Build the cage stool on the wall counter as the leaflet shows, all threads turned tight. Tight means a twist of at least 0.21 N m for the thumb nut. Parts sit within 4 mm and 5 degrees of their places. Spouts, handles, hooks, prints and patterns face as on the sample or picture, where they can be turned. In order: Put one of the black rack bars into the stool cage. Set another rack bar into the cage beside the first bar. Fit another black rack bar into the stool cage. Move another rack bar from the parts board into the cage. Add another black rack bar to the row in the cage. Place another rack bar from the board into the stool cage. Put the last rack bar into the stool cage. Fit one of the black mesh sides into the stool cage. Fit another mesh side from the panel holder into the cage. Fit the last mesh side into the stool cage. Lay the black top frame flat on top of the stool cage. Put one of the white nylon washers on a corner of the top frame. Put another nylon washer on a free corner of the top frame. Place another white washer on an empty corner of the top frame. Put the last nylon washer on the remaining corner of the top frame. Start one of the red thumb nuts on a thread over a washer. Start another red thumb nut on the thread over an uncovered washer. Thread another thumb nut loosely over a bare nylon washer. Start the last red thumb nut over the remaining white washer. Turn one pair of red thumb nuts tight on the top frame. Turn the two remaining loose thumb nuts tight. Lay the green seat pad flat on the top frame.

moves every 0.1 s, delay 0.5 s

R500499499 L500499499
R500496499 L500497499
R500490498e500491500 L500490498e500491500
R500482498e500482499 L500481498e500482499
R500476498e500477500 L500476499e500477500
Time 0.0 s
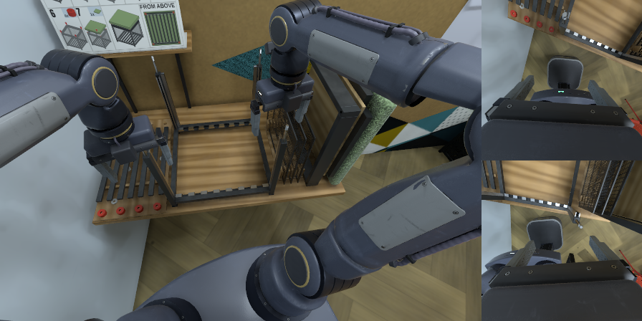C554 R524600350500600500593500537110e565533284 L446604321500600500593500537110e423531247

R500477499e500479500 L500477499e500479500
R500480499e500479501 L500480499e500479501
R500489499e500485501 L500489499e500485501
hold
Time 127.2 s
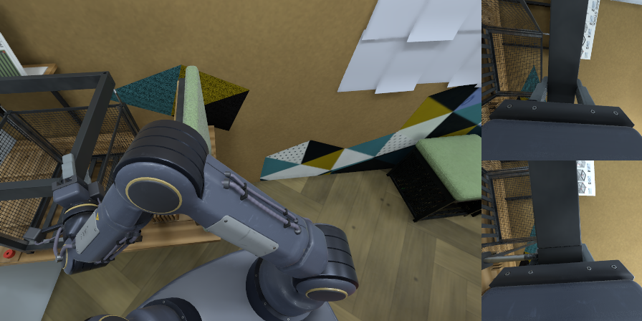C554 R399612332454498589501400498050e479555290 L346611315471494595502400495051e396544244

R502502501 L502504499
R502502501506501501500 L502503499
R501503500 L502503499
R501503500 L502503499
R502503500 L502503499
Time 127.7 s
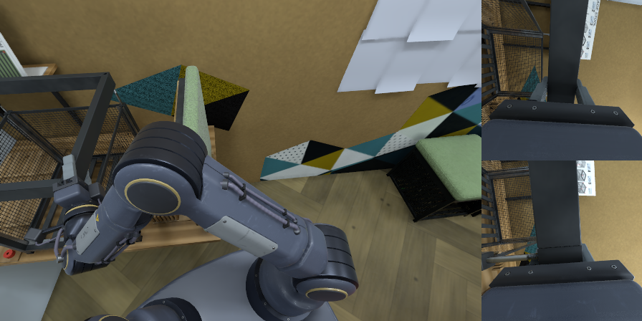C554 R399613332454498589501400498050e478556290 L346612315470495595501400495051e396545245

R502502501 L503502499
R502502501 L503502499
R502502501 L502503499
R501503500 L502503499
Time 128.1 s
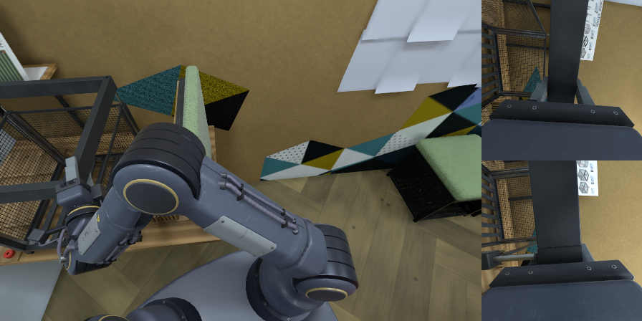C554 R399615332454499589500400499050e478557291 L346615315470496595501400496050e394546246

R501503500 L502503499
R502503500506501501500 L502503499499500500500
R502503501505501501500 L502503499
R502503501 L502503499
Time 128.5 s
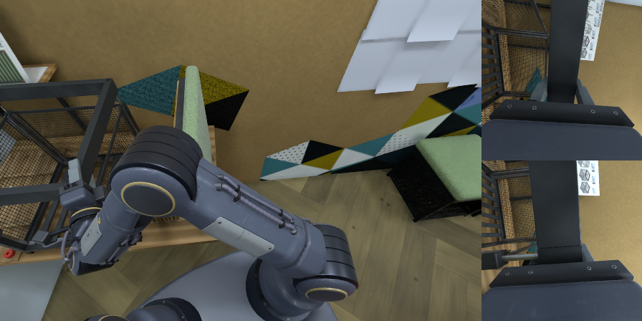C554 R399617332454499589500400499050e476558291 L346617315470496595501400496050e393547247

R502502501 L502502499
R501503500506501502500 L502502499500501500500
R501503500 L502502499
R502503501505501501500 L502503499499500500500
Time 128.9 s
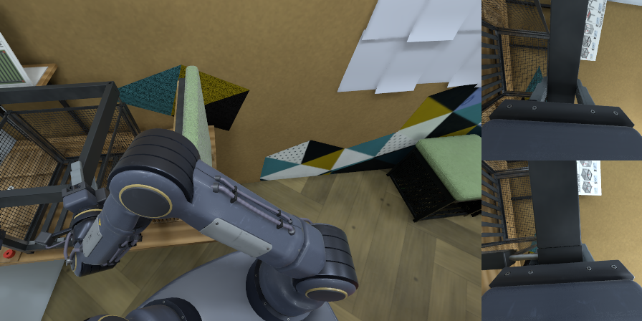C554 R399620332454500589500400500050e475559291 L346620315470497595500400497050e391549248

R502502501 L503502499
hold
hold
hold
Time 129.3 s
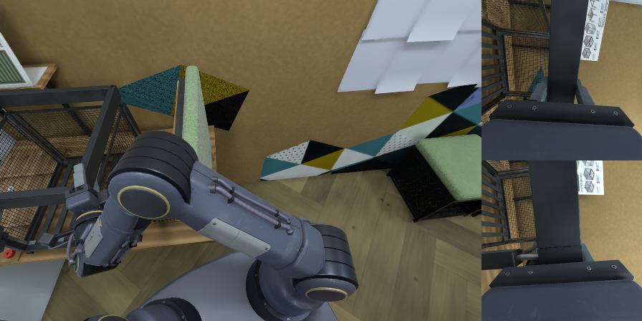C554 R399623332454501589500400501050e474561291 L346622315470498595501400498050e390550249

R501497501503501500510
R501497501503501500506
hold
hold
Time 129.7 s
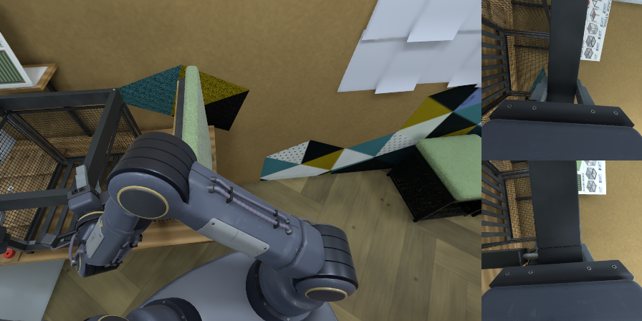C554 R399624332454502589500400502050e474562291 L346624315470499595501400499050e389550249

hold
hold
hold
hold
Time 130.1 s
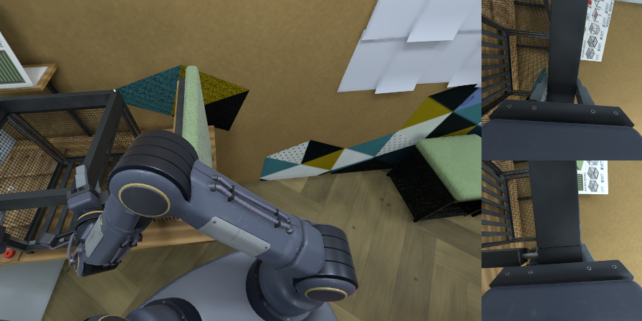C554 R399624332454504589499400504050e474561292 L346624315470501595500400501050e390550249

hold
hold
R503498499
hold
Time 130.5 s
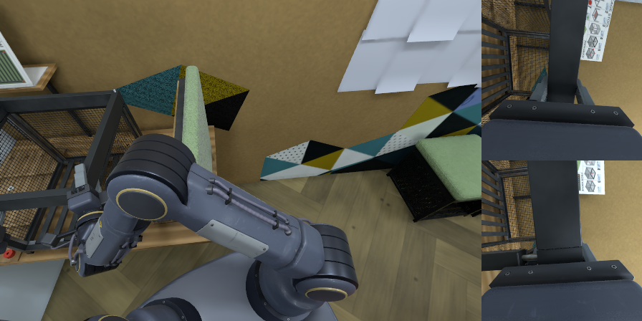C554 R399624332454500589500400500056e473562291 L346624315470501595500400501050e390550249

hold
R514498498
R527498497 L502497499
R539498495 L502501499
R544499494 L502506499
R538500494 L501510499
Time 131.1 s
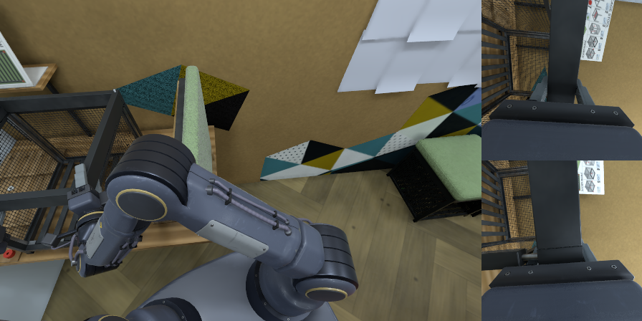C554 R399624332454500589500400500056e473562291 L347624315470501595500400501050e390550249

R528500495 L501510500
R515499497e503497504 L501506500
Re501500504
hold
